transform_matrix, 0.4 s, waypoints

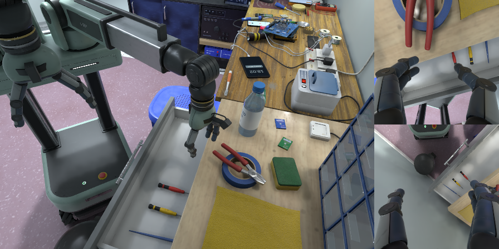R 575 56 1050, 0 0 -100, 0 100 0, 126, tips 0 -75 146, 12 74 147, -12 74 147. L 662 381 848, 8 1 -100, 40 -92 2, 70, tips 0 44 146, 12 -43 147, -12 -43 146. Camera 1044 130 1402, -62 32 -72, 46 89 0
right matrix: -1.000 0.000 0.000 0.575 0.000 1.000 -0.001 0.056 0.000 -0.001 -1.000 1.050; gripper: 0.126; thumb: 0.000 -0.075 0.146; index: 0.012 0.074 0.147; middle: -0.012 0.074 0.147
left matrix: 0.915 0.396 0.077 0.662 0.396 -0.918 0.013 0.381 0.076 0.019 -0.997 0.848; gripper: 0.070; thumb: 0.000 0.044 0.146; index: 0.012 -0.043 0.147; middle: -0.012 -0.043 0.146

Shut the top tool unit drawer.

left matrix: 0.812 0.581 -0.060 0.557 0.577 -0.813 -0.073 0.261 -0.091 0.025 -0.996 0.821
